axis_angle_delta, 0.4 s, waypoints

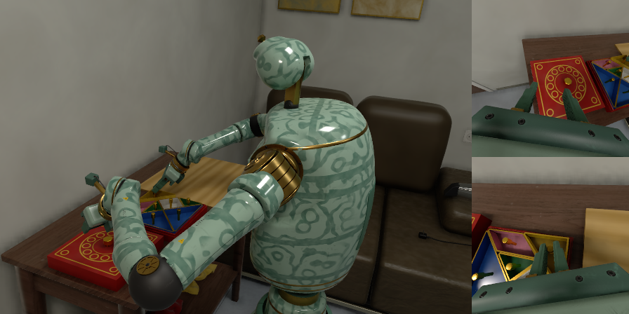R 588 -227 828, 62 17 -76, 28 -96 1, 13. L 531 222 938, 61 -33 -72, -49 -87 -1, 50. Base. Camera -54 1014 1529, 24 -89 -37, -96 -29 6

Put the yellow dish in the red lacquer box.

right position: 0.0 -0.1 -1.1; gripper: 0.0
base: 0.0 0.0 0.0
